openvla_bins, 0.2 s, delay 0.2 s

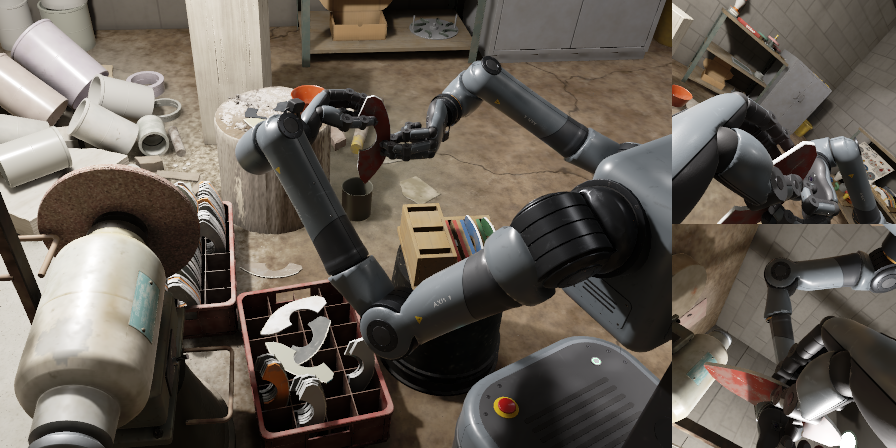R 96 -145 1197, -97 19 -14, 23 64 -74, 0, tips 16 38 123, 24 53 125, 6 53 124, -13 42 57. L 56 -199 1151, 97 5 24, 14 71 -69, 26, tips 17 -26 123, 25 -67 124, 6 -68 125, -14 -68 121. Base. Camera 1302, 2 -76 -65

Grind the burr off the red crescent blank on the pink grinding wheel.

149 123 131 124 139 124 0 128 128 128 128 128 128 128 128 128 128 128 128 119 136 126 111 106 134 68 128 128 128 128 128 128 128 128 128 128 128 128 128 128 128
